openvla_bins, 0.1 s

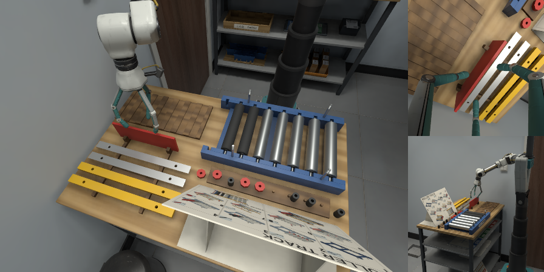R -200 -49 726, 3 69 72, -27 70 -66, 83, tips 0 -25 199, 52 30 199, -52 30 199. Base. Camera 683, -7 -57 -82

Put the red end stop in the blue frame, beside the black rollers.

127 128 128 128 129 128 121 128 128 128 128 128 128 128 128 128 128 128 128
